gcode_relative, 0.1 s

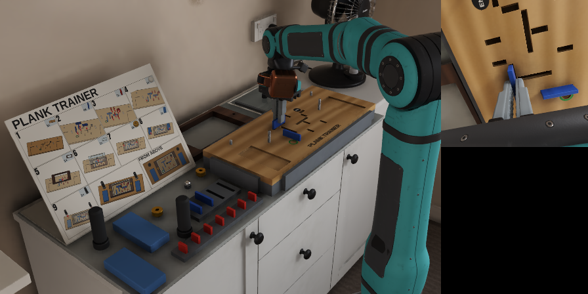R 609 -44 91, 0 0 -100, -91 -41 0, 6. Camera -563 661 792, 79 -35 -50, -42 -91 -3

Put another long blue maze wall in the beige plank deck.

G91 G1 X-0.1 Y0.1 Z-2.4 A0.0 B0.0 C0.0 S0.0
